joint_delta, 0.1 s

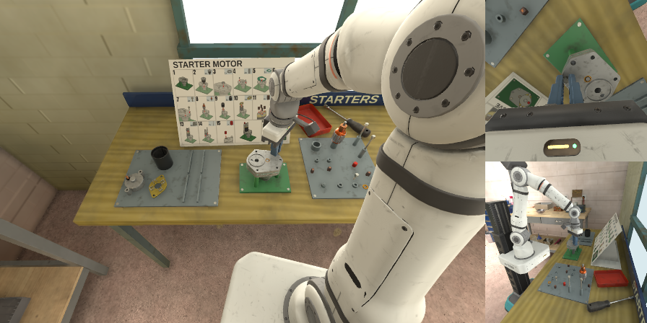R joints -24 10 120 0 50 137, 443 168 106, 0 0 -100, -92 39 0, 9. Torso joints 407. Camera -3 167 605, 60 14 -79, 23 -97 0

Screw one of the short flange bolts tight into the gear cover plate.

R502498501506500764491
